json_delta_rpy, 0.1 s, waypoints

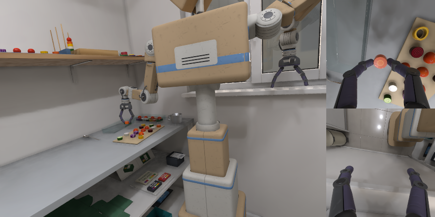R 249 -382 262, 0 0 -100, 0 100 0, 126, tips 0 -74 146, 0 74 147. L 95 646 76, 1 12 -99, 35 -93 -11, 29, tips 0 23 146, 0 -23 146. Base. Camera -886 -244 381, 85 49 -18, 47 -87 -12

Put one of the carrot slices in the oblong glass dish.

{"right": {"position": {"x": -1.0, "y": -0.6, "z": 0.1}, "rotation": {"roll": 0.0, "pitch": -0.1, "yaw": 0.0}}, "left": {"position": {"x": 78.4, "y": 103.8, "z": -0.3}, "rotation": {"roll": 7.5, "pitch": 3.2, "yaw": -29.8}, "grip": 0.12, "thumb": {"thumb_x": 0.0, "thumb_y": -4.6, "thumb_z": -1.1}, "index": {"index_x": 0.0, "index_y": 6.1, "index_z": -1.6}}, "base": {"forward": 0.6, "left": 0.3, "turn_left": -0.1}}
